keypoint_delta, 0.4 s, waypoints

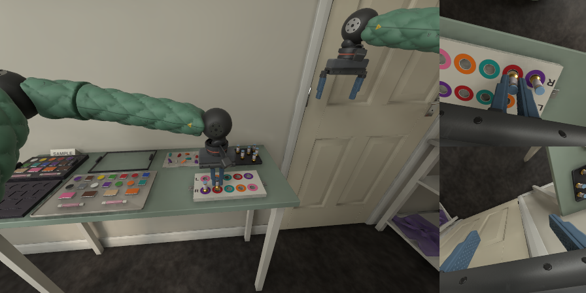R 430 137 622, 0 100 0, -100 0 7, 110. L -9 379 428, 0 100 0, -100 0 -9, 14. Camera 434, 0 49 87, 100 0 0

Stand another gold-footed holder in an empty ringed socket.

R500500500500500501500500501 L500512500504500502495501501
